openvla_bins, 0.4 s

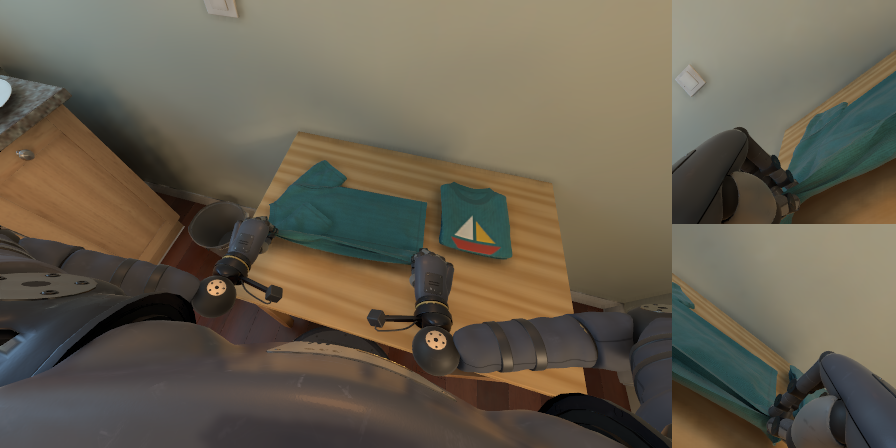R 192 92 600, 12 -5 99, 19 -98 -8, 0, tips 16 37 125, 21 50 126, 8 51 126, -12 47 122, -28 49 109. L -163 22 639, 12 -5 99, -19 98 7, 0, tips 15 -37 125, 21 -52 126, 1 -50 126, -13 -47 121, -27 -49 109. Camera 1395, 0 -49 -87

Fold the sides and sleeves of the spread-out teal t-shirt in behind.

128 132 132 128 128 128 0 128 128 128 128 128 128 128 128 128 128 128 128 128 128 128 127 132 132 128 128 128 0 128 128 128 128 128 128 128 128 128 128 128 128 128 128 128
